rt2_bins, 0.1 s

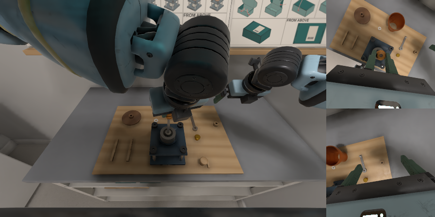R 535 -277 1032, 44 0 -90, 1 -100 0, 110. L 404 -19 1102, 43 10 -90, 25 -97 1, 25. Base. Head 0 46. Camera 177 0 1351, 70 0 -72, 0 -100 0

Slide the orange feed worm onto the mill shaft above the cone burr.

0 128 128 128 128 128 128 1 128 128 126 128 128 128 255 128 128 128 128 128
